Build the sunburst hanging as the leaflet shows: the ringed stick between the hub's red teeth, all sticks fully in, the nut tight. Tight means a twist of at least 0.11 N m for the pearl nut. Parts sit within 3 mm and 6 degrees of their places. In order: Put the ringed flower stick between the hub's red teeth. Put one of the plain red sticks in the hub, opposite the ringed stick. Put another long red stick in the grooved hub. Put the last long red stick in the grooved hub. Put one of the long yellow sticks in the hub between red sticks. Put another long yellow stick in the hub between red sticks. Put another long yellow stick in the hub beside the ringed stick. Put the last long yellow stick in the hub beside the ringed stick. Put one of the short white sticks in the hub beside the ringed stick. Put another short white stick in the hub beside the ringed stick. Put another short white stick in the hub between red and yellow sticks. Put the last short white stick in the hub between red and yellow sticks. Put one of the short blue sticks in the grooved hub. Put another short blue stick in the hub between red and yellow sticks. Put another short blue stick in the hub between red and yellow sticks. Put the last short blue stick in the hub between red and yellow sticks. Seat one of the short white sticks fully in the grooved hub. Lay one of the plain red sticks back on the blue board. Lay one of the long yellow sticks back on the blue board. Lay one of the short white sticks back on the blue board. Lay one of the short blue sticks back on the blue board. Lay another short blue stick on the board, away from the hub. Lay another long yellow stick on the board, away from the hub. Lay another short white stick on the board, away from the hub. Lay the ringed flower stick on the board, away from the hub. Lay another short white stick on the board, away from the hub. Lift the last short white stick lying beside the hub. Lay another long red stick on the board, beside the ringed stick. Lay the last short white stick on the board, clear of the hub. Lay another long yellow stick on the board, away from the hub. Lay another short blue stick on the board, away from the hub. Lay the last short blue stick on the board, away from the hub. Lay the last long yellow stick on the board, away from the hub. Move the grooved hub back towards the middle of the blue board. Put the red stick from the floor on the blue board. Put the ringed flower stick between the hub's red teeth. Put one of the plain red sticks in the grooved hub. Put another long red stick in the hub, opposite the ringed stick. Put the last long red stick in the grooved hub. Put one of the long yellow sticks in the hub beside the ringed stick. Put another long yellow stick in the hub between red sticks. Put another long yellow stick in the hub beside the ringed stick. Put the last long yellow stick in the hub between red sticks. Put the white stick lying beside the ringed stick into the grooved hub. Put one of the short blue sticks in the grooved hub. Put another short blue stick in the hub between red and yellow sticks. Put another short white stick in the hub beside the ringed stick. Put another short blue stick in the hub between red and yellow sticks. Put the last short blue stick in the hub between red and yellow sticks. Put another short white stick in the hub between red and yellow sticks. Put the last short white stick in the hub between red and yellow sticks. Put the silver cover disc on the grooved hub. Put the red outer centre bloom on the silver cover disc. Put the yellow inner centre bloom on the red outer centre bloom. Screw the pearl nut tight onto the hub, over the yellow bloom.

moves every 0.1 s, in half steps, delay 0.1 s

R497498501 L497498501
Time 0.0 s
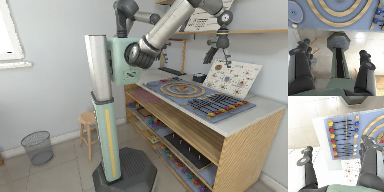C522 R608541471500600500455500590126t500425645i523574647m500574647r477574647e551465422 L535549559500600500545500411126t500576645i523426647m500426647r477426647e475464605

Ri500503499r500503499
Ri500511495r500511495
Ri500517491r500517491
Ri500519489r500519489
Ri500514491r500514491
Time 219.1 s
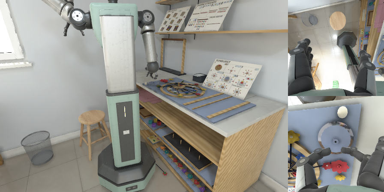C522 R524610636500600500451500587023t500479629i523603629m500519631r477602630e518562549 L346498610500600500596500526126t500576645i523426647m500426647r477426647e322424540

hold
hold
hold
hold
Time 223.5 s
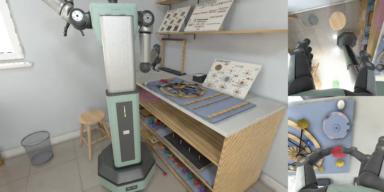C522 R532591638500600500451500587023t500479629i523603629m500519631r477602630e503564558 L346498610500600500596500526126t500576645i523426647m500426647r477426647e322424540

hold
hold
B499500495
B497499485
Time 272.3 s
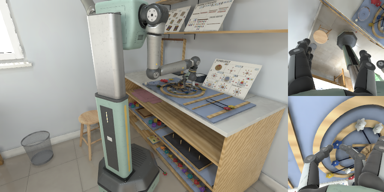C522 R587607554486598512427481566017t500482645i523602629m500516647r477602629e514562505 L446498639500600500584500446126t500576645i523426647m500426647r477426647e378424610

R432514569502438504500e500498509
R448516551501452502500e505500504
R462516535503466501500e503500505
R478514518503480501500e501498506
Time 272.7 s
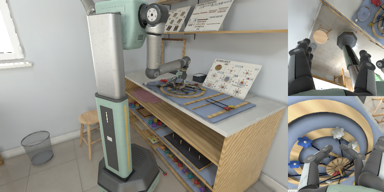C522 R572611569481598505406480526017t500482645i523602629m500516647r477602629e515563506 L446499639500600500584500446126t500576645i523426647m500426647r477426647e378424609

R490510507501490502500e501498506
R496506502e503500505
hold
hold
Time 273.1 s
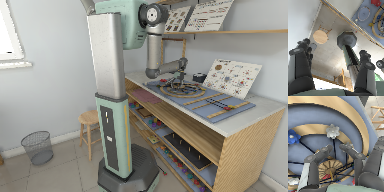C522 R571613570480598504405479522017t500482645i523602629m500516647r477602629e515562507 L446498639500600500584500446126t500576645i523426647m500426647r477426647e378424609

hold
hold
hold
R503498496
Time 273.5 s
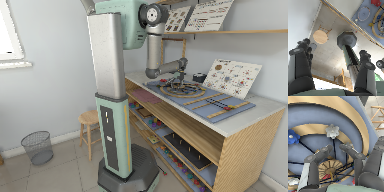C522 R571613570480598504405479522017t500482645i523602629m500516647r477602629e515562507 L446498639500600500584500446126t500576645i523426647m500426647r477426647e378424609

hold
hold
hold
R501500497
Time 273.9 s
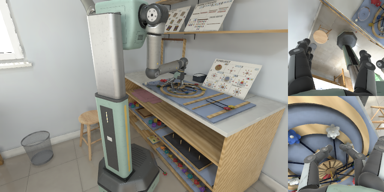C522 R571613570480598504405479522017t500482645i523602629m500516647r477602629e515562507 L446498639500600500584500446126t500576645i523426647m500426647r477426647e378424609

hold
hold
hold
hold
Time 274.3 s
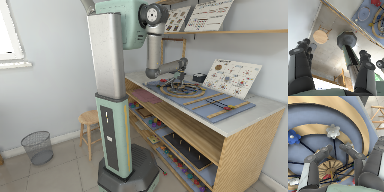C522 R571613570480598504405479522017t500482645i523602629m500516647r477602629e515562507 L446498639500600500584500446126t500576645i523426647m500426647r477426647e378424609

hold
hold
hold
hold
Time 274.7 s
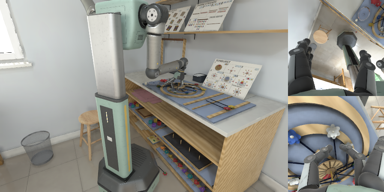C522 R571613570480598504405479522017t500482645i523602629m500516647r477602629e515562507 L446498639500600500584500446126t500576645i523426647m500426647r477426647e378424609

hold
hold
hold
hold
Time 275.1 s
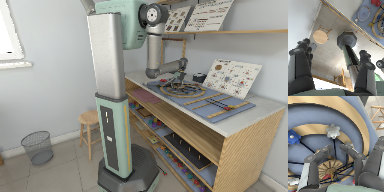C522 R571613570480598504405479522017t500482645i523602629m500516647r477602629e515562507 L446498639500600500584500446126t500576645i523426647m500426647r477426647e378424609

hold
hold
hold
R502512499t500502500m500497500
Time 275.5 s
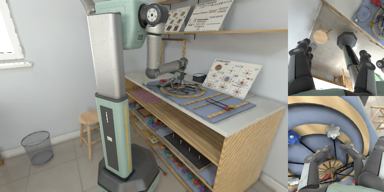C522 R571613570480598504405479522017t500482645i523602629m500516647r477602629e515562507 L446498639500600500584500446126t500576645i523426647m500426647r477426647e378424609

R503524501t500504500m500495500
R503526501
R502520499502498499500t500504500m500495500
R501512497t500504500m500495500
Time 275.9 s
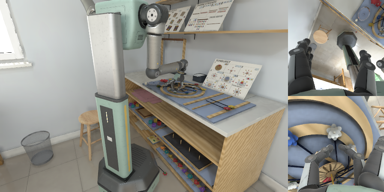C522 R571618570480598504405479522009t500485645i523602629m500512647r477602629e515562507 L446498639500600500584500446126t500576645i523426647m500426647r477426647e378424609

Rt500504500m500495500
Rt500504500m500495500
Rt500504500m500495500
Rt500502499m500496498
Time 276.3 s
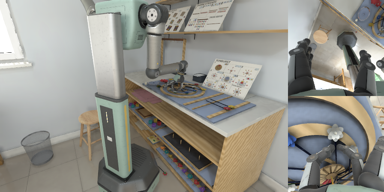C522 R571619570480598505404479521002t500488645i523602629m500508647r477602629e515562507 L446498639500600500584500446126t500576645i523426647m500426647r477426647e378424609

Rt500504497i500497502m500491495r500496504
Rt500505497i500493506m500490494r500494505
Rt500507497m500490495r500494505
Ri500494505m500491497r500494505
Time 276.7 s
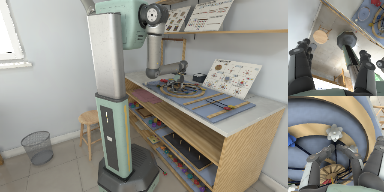C522 R571619570480598505404479521000t500488644i523599633m500507646r477598633e515562507 L446498639500600500584500446126t500576645i523426647m500426647r477426647e378424609

Ri500494505r500494505
Ri500494505m500491496r500493505
hold
hold
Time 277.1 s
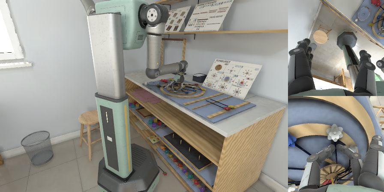C522 R571619570480598505404479521000t500489644i523591639m500507647r477590639e515562507 L446498639500600500584500446126t500576645i523426647m500426647r477426647e378424609

Rt500506498i500498502m500490496r500496503
Ri500497502r500495503
Ri500498501r500496502
Ri500499500r500499500
